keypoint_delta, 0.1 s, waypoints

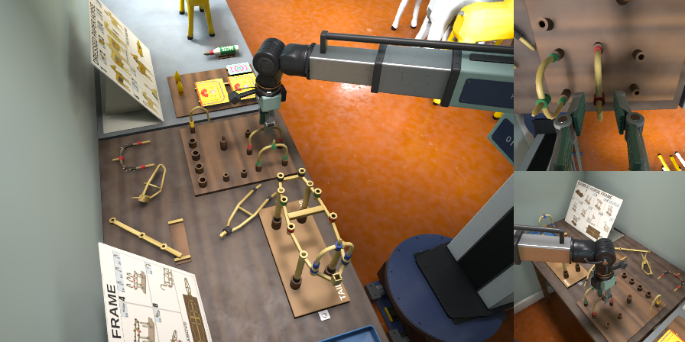R 47 774 780, 0 100 0, -29 0 96, 34. Base. Camera 884, 2 79 62, 100 -3 0

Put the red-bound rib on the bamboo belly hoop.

R501513500498500500498500500 B499500500
